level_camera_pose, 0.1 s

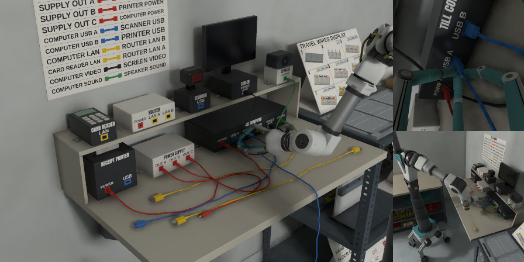R 147 743 1498, -66 32 68, 8 93 -36, 2, tips 0 -8 199, 4 7 196, -5 2 198. Base. Camera 1621, 0 42 91, 100 1 0
R537686624434532568508593464002t500500500i500500500m500500500 B500500500

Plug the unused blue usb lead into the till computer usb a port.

R537686625434532568508593464001t500510497i497477497m508501498
